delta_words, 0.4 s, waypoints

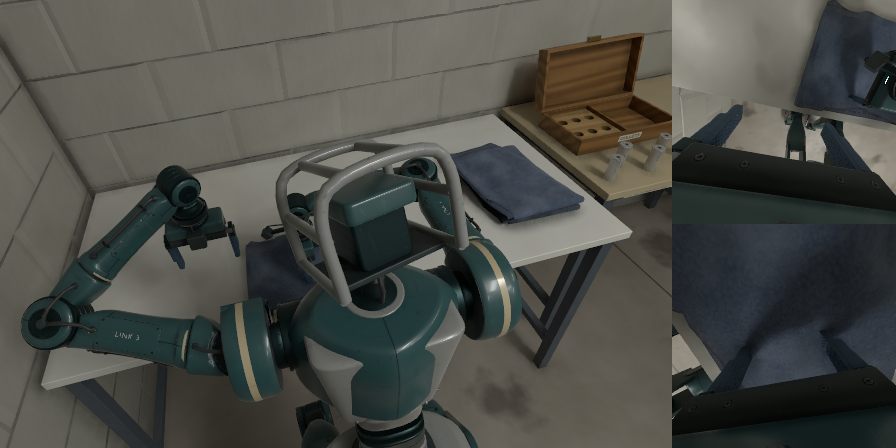R -143 845 762, -1 100 1, -24 -2 97, 95. L -324 642 619, -3 100 9, 97 1 25, 110. Base. Camera 1673, -5 67 74, 100 7 0

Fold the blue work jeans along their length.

R right 7 down 11 away 3 tipnear 1 ccw 6 close 1 L left 1 away 1 tipaway 0 B500500500
